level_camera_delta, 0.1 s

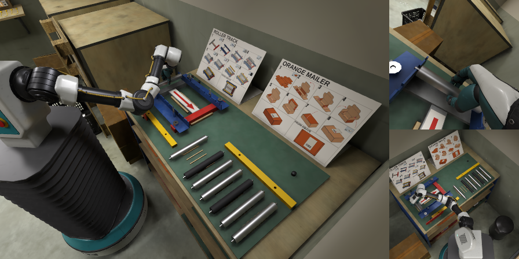R -207 682 1050, 1 100 0, -57 1 82, 21, tips 15 30 124, 24 66 126, 6 66 125, -10 43 56, -22 41 51. Base. Camera 757, -5 73 68, 100 6 0

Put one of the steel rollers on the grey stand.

R500501500500500500501t500498500i500502500m500502500r500500501l500500500 B500500500
